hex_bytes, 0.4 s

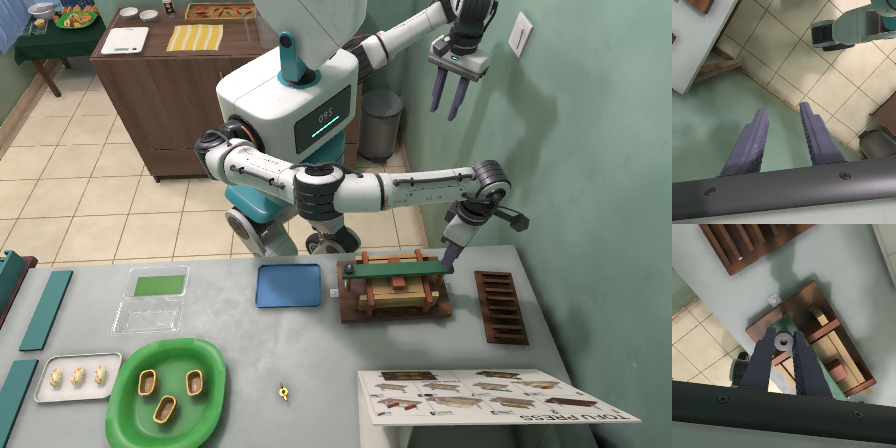R 282 753 465, 0 100 0, -64 0 -77, 22. L 286 601 809, 0 100 0, -76 0 65, 41. Base. Camera 1712, 2 80 59, 100 -2 0

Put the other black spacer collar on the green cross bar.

80180587E800800800FFF800800800800800800ADE800800800
